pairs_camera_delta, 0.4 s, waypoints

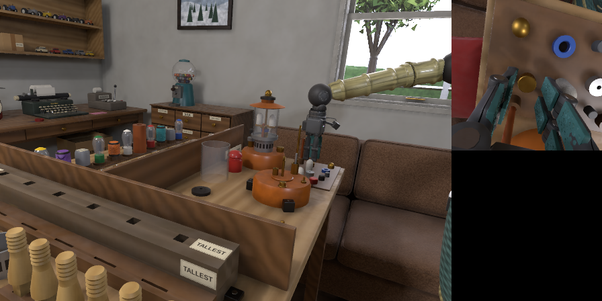R 339 16 1171, -6 96 27, -51 20 -84, 36. Camera 358, 5 -96 -27

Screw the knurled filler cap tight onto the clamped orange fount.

position x=-1 y=+17 z=+4 rotation rx=+0.2 ry=+0.0 rz=-0.1
